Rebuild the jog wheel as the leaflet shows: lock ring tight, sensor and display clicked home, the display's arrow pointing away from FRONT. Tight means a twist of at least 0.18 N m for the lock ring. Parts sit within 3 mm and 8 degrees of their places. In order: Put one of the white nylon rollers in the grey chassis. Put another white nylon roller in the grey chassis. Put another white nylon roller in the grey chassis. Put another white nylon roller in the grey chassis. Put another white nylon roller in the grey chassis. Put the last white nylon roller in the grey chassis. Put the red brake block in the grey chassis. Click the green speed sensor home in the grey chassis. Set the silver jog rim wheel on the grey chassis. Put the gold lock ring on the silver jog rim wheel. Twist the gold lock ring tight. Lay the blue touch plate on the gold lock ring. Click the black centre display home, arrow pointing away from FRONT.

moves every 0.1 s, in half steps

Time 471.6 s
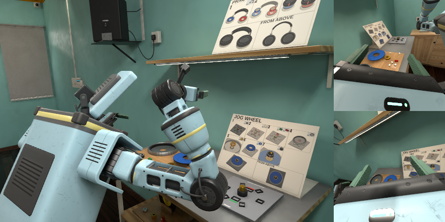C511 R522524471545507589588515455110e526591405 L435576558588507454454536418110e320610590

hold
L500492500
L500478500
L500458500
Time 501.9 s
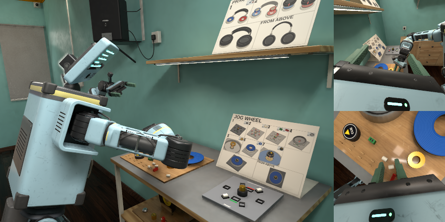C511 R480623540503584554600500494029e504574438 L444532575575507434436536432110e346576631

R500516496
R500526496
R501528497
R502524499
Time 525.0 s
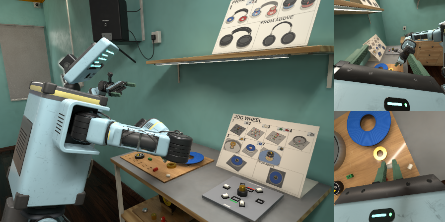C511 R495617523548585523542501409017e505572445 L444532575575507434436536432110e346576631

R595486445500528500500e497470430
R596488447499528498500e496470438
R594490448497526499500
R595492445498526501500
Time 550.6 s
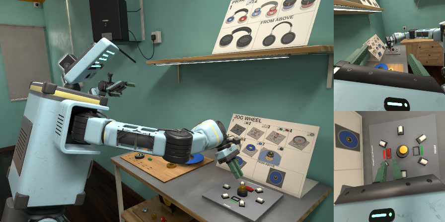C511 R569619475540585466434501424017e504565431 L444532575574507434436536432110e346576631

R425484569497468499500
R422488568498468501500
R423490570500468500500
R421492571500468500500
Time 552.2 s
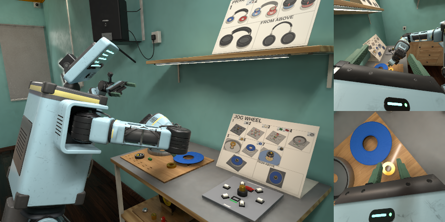C511 R502615537554584512523499403040e505570461 L444532575575507434436536432110e346576630

R419510572502468499500e486512568
R419512572502468499500e482512568
R420516569500468500500e479512568
R422516566500470500500
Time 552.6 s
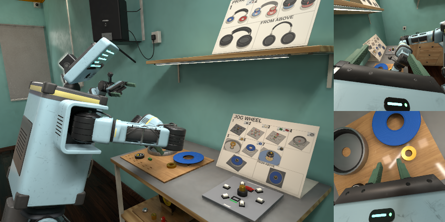C511 R484618552550583525545499411040e501572476 L444532575575507434436536432110e346576631

R427520561501472502500
R440520551501476502500
R458520536500482500500
R477516520502490499500
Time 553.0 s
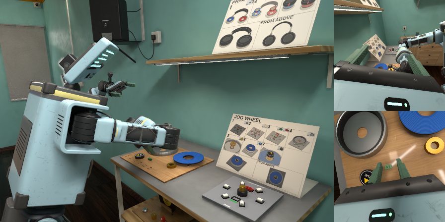C511 R472622563544583533560499420040e496575486 L444532575575507434436536432110e346576631

R491510508
R497506502
hold
R500502500
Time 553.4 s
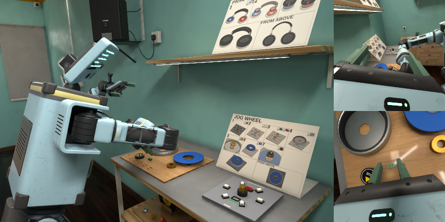C511 R470624564544583534561500421040e496576487 L444532575575507434436536432110e346576631

hold
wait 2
R503508501
R503516501
R503524501498498501500
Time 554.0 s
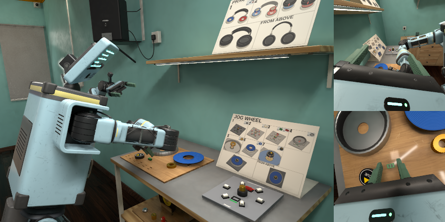C511 R471626564544583534562500421040e496577487 L444532575575507434436536432110e346576631

R503526501
R503522501500500500500
R500516500
hold
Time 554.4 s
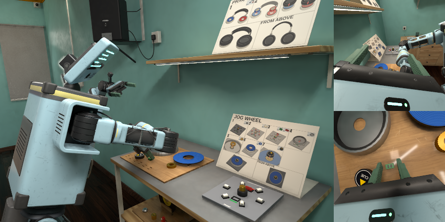C511 R471630564544583534562500421040e495580486 L444532575575507434436536432110e346576631

hold
hold
R500500500500500500460
hold
hold
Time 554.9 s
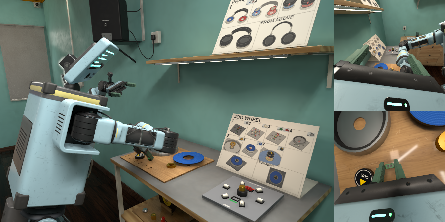C511 R471630564544583534562500421023e495580486 L444532575575507434436536432110e346576631

hold
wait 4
R500494500
R500488500
R503478498
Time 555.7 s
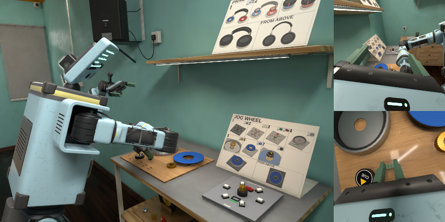C511 R471629564544583534562500421023e495579486 L444532575575507434436536432110e346576631

R509470492e512476493
R528466477
R547468461
R564474447
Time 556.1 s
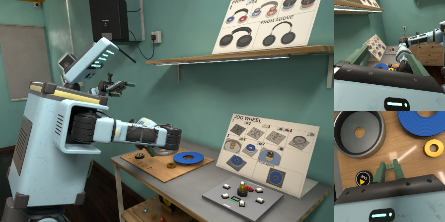C511 R476622560544583534562500421023e499574481 L444532575575507434436536432110e346576631

R574478436500498500500
R576482428
R575484426e524472394
R574486425e515470394
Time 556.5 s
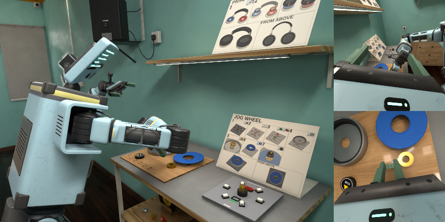C511 R492618545543583535563500422023e506569459 L444532575575507434436536432110e346576630

R571488424497500499500e508474394
R569490420e500476389
R568492421500498500500e491478392
R569492420e482476393
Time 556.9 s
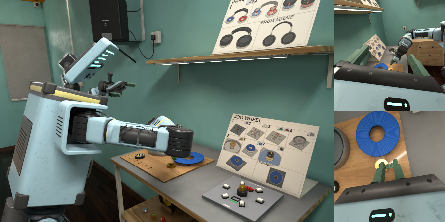C511 R507616528543583535563500422023e505564436 L444532575575507434436536432110e346576631

R568494419
R566494418
R565498416
R565498416498498501500
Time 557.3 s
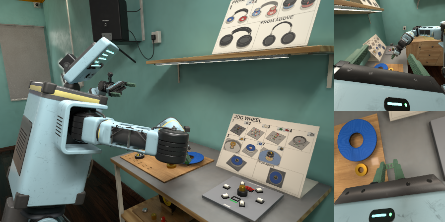C511 R521615510543583535563500423023e499560415 L444532575575507434436536432110e346576630

R564500415
R561502414
R559504415
R559504415500498500500
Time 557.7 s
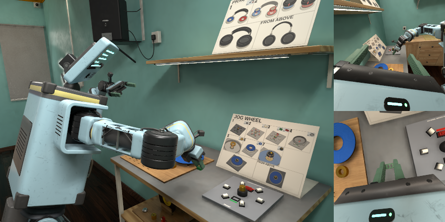C511 R534615492543583535564500423023e490556400 L444532575575507434436536432110e346576630

R558506413
R557508411
R556510410
R552512410
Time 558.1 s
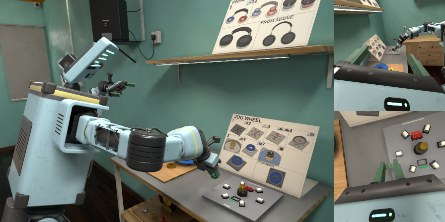C511 R547616473542583536565500424023e482553391 L444532575575507434436536432110e346576630

R548516412500498500500
R542518418
R535520424
R524520442
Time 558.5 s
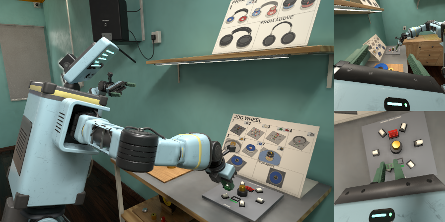C511 R556620455542583536565500424023e477551387 L444532575575507434436536432110e346576630

R516518460
R508512482
R503508494
R500506500
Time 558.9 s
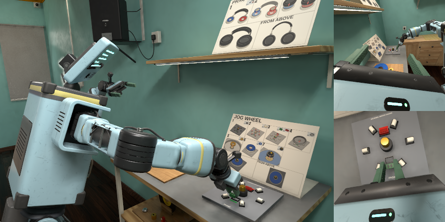C511 R558622449543583536565500424023e477551387 L444532575575507434436536432110e346576630

hold
hold
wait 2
R506504506
R511508512
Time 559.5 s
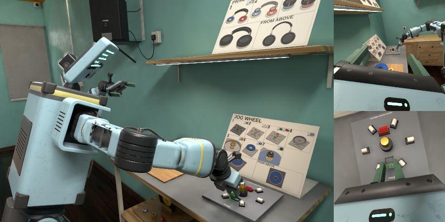C511 R558623450543583536565500424023e477551387 L444532575575507434436536432110e346576630

R517512518
R519516517
R513518511
R505518504
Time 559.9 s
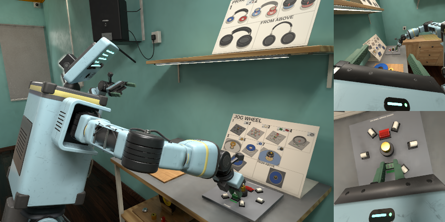C511 R562626453542583536565500424023e481554390 L444532575575507434436536432110e346576630

R501518502500502500500
R500520500
R499526498
R499528498
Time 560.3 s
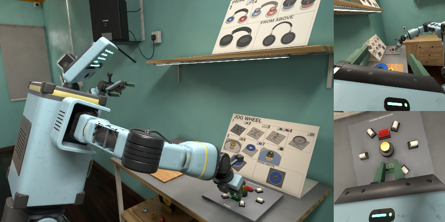C511 R562628453544582536564499423023e481554391 L443532575575507434436536432110e346576630

R500520500
R500512500
R500504500
R500496500
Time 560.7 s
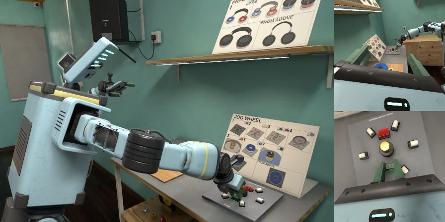C511 R562628453543583536564499424023e481554391 L444532575575507434436536432110e346576630

R500494500
hold
hold
hold
R500494500500500500510
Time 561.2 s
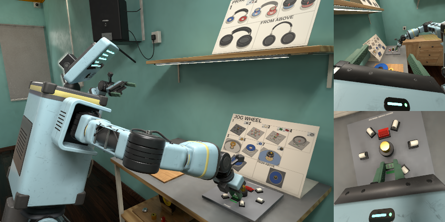C511 R562628453543583536564500424023e481554391 L444532575575507434436536432110e346576630

R500494500500500500508
hold
hold
hold
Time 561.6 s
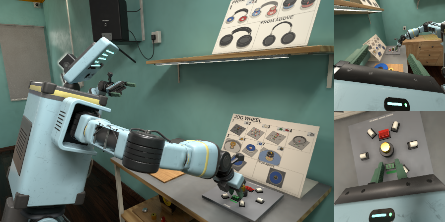C511 R562627453543583536564500424031e481554391 L444532575575507434436536432110e346576630

R500496500
R498488501
R493476508500498500500
R488470519
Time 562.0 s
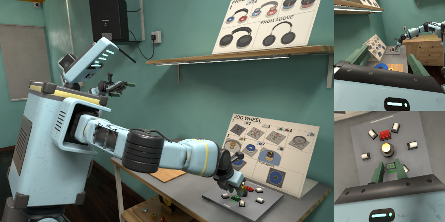C511 R561624454542583536565500424031e481553390 L444532575575507434436536432110e346576630

R474470543500494500500
R459472565500492500500
R449478583500490500500
R444482590502488499505
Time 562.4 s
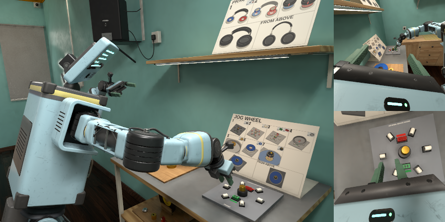C511 R554618467541583538569500427031e482553391 L444532575575507434436536432110e346576630

R442486591502488499500
R440488592502490499500
R441490594500490500500
R441492594500488500500
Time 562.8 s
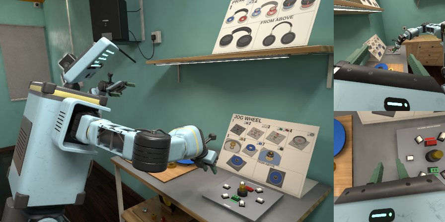C511 R541616486538583542575500433036e487556396 L444532575575507434436536432110e346576630

R441490594502488499500e535512544
R440492592502488499500
R441492594502488499500
R441498594500490500500
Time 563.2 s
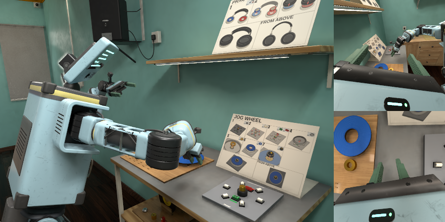C511 R528614507534582546580500440036e495560407 L444532575575507434436536432110e346576630

R441496594502490499500
R441496594502488499500e533518578
R440498592502488499500e531514581
R441498594502488499500
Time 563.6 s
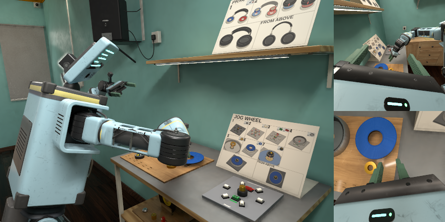C511 R516613527531582549585499447036e502564424 L444532575575507434436536432110e346576630

R440502595500488500500
R441500594500490500500
R439502593502490499500
R440502592503488501500e505512596
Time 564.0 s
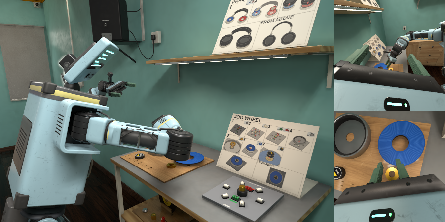C511 R503614548527581551589499454036e506569445 L444532575575507434436536432110e346576630

R440504592503488501500e498508596
R440504592502488499500e490510598
R439506593502488499500e484512597
R440508592500490500500
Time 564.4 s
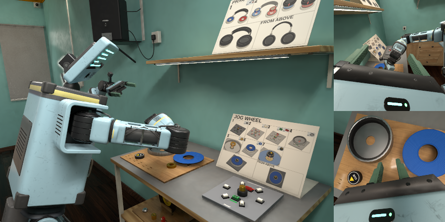C511 R491615568522581554593500462036e504571466 L444532575575507434436536432110e346576630

R440508592502490499500
R440508592502488499500
R439514591503488501500
R441516590503488501500e459506584
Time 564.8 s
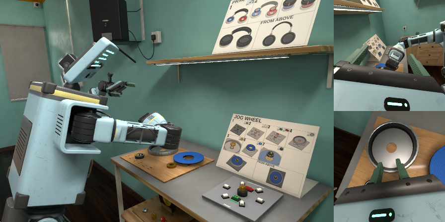C511 R478617588518580557595500470036e497574486 L444532575575507434436536432110e346576630

R446518582502490499500e456502576
R454516573502492499500
R463516556500492500500
R474518536500494500500
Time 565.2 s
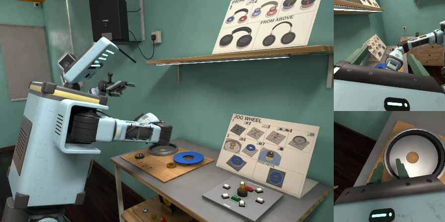C511 R468621604514580558597500476036e488575500 L444532575575507434436536432110e346576630

R489512518
R499510505
hold
hold
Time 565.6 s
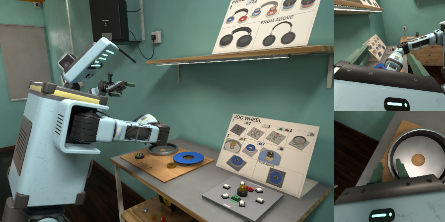C511 R467623606514580558597500478036e486576502 L444532575575507434436536432110e346576630

R500500500
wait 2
R500508500
R501516502501500502500
R499524503
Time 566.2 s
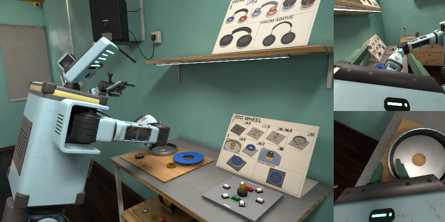C511 R467625606513580559597500478036e486577502 L444532575575507434436536432110e346576630

R501526502
R500522500
R500514500
R498508501
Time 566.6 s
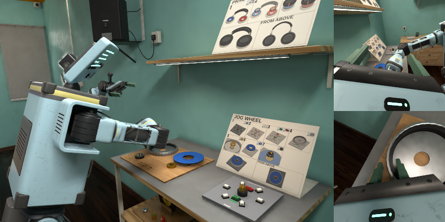C511 R467629606513580559597500478036e485579502 L444532575575507434436536432110e346576630

hold
hold
R502500499500500500464
hold
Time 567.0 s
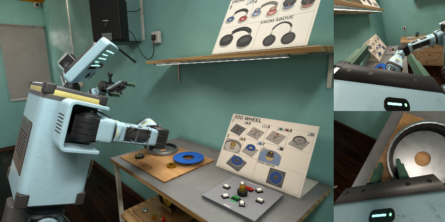C511 R467630606513580559597500478030e485579502 L444532575575507434436536432110e346576630

hold
hold
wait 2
R500494500
R500488500
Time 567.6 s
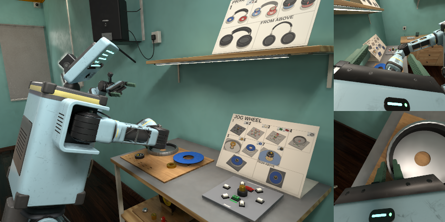C511 R467629606513580559597501478019e485579502 L444532575575507434436536432110e346576630

R502474496502502499500
R509466488
R524462470499506498500
R541464451499510498500
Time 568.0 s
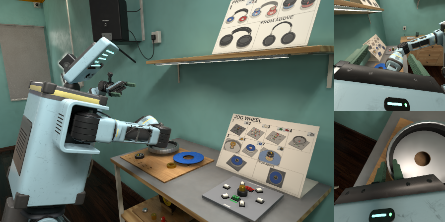C511 R469623603514580559597501475019e488577499 L444532575575507434436536432110e346576630

R552466435499514498500
R560472424499516498500e547484433
R566476418499518498500e545482426
R566480418499518498500e539486424
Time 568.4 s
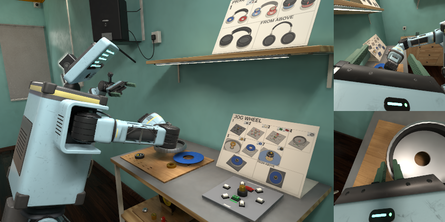C511 R481617588521580556593501464019e497574485 L444532575574507434436536432110e346576630

R566480418500518500500e534488423
R563484417500518500500e528490421
R565484416499518498500e526486420
R565486416499518498500e520486419
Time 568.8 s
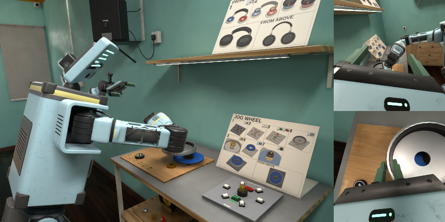C511 R495613570528580553588501452019e504571468 L444532575575507434436536432110e346576630

R566488418499518498500e514488420
R566486418499518498500e509486421
R565490416499518498500e507486420
R563492417499518498500e503486422
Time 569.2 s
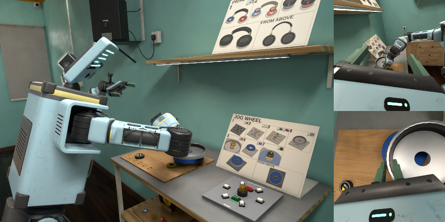C511 R508611552535580549580501440019e506569450 L444532575575507434436536432110e346576630

R563490417499518498500e497484423
R563492417499518498500e494484425
R565494416499518498500e489484425
R565496416497518499500e487486429
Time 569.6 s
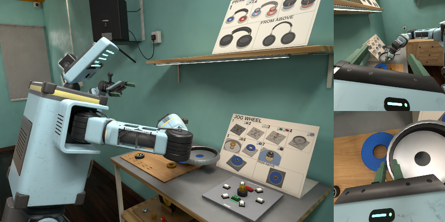C511 R522610534541580544572501430019e505566434 L444532575575507434436536432110e346576630

R565494416498518497500e483484431
R564500415496518498500e482486434
R562500416499518498500e480486438
R565500416499518498500e478484441
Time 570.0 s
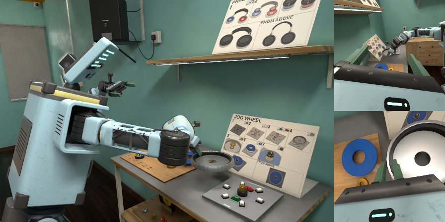C511 R535609516547580538562501421019e500563419 L444532575575507434436536432110e346576630

R565500416499518498500
R563504417497518499500
R562510416497518499500
R562512416499518498500
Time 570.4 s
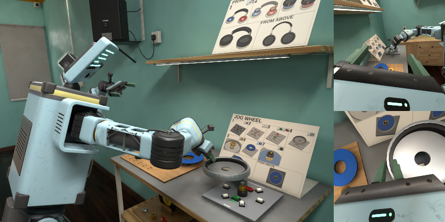C511 R549610498552580531551500414019e495560409 L444532575575507434436536432110e346576630

R558514420499518498500
R550514431496516498500
R536516451497512499500
R523516468499508498500
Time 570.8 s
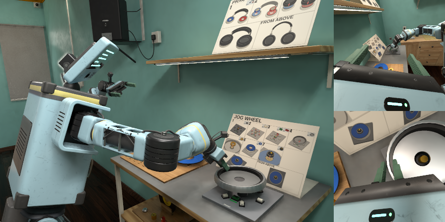C511 R559614483555580525541500409019e492559404 L444532575575507434436536432110e346576630

R512512484
R503506494
hold
R500500500
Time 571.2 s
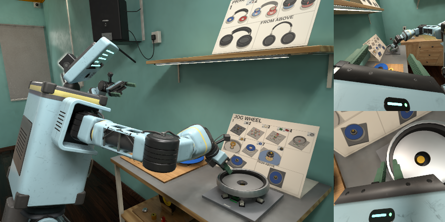C511 R561616481556579524539500408019e492559403 L444532575575507434436536432110e346576630

hold
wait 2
R500506500
R499514498498500501500
R501522497
